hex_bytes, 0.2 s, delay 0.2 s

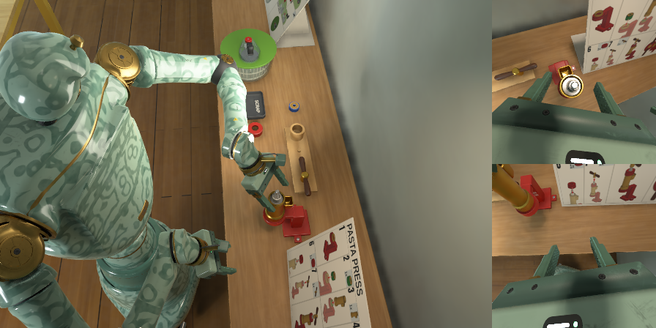R -54 1022 321, 55 82 13, 24 0 -97, 60. L 83 969 486, 52 82 -26, -46 1 -89, 80. Camera 1198, -1 85 52, 100 1 0

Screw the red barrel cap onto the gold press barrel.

80080080080080080074E8146E36B780E78C5F6451
